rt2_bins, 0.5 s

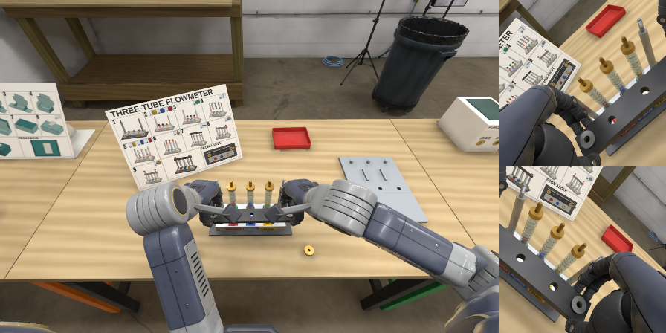R 395 -104 199, 0 4 -100, 98 18 1, 30, tips 15 22 125, 24 68 126, 7 65 125, -10 42 56, -22 42 51. L 393 91 200, 0 -4 -100, -99 17 0, 30, tips 15 -21 124, 24 -67 125, 7 -64 125, -10 -42 56, -22 -42 51. Base. Head 0 49. Camera 110 -2 698, 66 0 -75, 0 -100 0

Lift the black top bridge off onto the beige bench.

0 112 129 46 128 128 128 216 128 128 128 128 128 128 128 128 128 128 128 128 128 128 128 114 129 47 128 128 128 214 128 128 128 128 128 128 128 128 128 128 128 128 128 128 128 128 128 128 128 128
